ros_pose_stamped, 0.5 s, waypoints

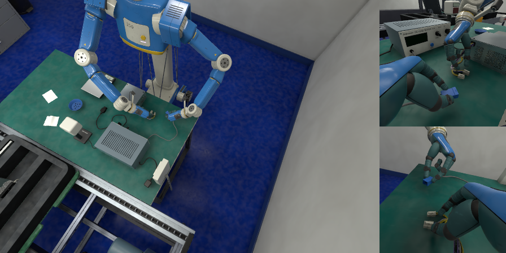R 390 165 32, -48 13 -87, 28 96 -1, 10, tips 15 29 124, 16 65 126, 6 43 73. L 350 288 49, -31 -58 -76, -89 45 2, 5, tips 15 -32 124, 16 -60 125, 6 -45 62. Base. Camera 881 613 1297, -37 -12 -92, -40 92 5
right_pose: {position: {x: 0.3903, y: 0.1651, z: 0.0315}, orientation: {x: -0.135, y: -0.957, z: -0.033, w: 0.254}}
right_gripper: {position: 0.0103}
right_thumb: {thumb_x: 0.0150, thumb_y: 0.0287, thumb_z: 0.1239}
right_index: {index_x: 0.0161, index_y: 0.0646, index_z: 0.1255}
right_middle: {middle_x: 0.0064, middle_y: 0.0434, middle_z: 0.0730}
left_pose: {position: {x: 0.3499, y: 0.2881, z: 0.0489}, orientation: {x: 0.495, y: -0.795, z: 0.176, w: 0.302}}
left_gripper: {position: 0.0051}
left_thumb: {thumb_x: 0.0151, thumb_y: -0.0322, thumb_z: 0.1242}
left_index: {index_x: 0.0160, index_y: -0.0597, index_z: 0.1253}
left_middle: {middle_x: 0.0064, middle_y: -0.0449, middle_z: 0.0623}
base: {forward: 0.0000, left: 0.0000, turn_left: 0.000}

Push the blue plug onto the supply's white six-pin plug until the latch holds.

right_pose: {position: {x: 0.3842, y: 0.1617, z: 0.0275}, orientation: {x: 0.013, y: -0.966, z: 0.006, w: 0.259}}
right_gripper: {position: 0.0141}
right_thumb: {thumb_x: 0.0151, thumb_y: 0.0257, thumb_z: 0.1240}
right_index: {index_x: 0.0154, index_y: 0.0679, index_z: 0.1258}
right_middle: {middle_x: 0.0064, middle_y: 0.0435, middle_z: 0.0739}
left_pose: {position: {x: 0.3500, y: 0.2884, z: 0.0490}, orientation: {x: 0.495, y: -0.795, z: 0.176, w: 0.303}}
left_gripper: {position: 0.0000}
left_thumb: {thumb_x: 0.0171, thumb_y: -0.0514, thumb_z: 0.1174}
left_index: {index_x: 0.0184, index_y: -0.0422, index_z: 0.1180}
left_middle: {middle_x: 0.0063, middle_y: -0.0444, middle_z: 0.0629}
base: {forward: 0.0001, left: 0.0000, turn_left: 0.000}
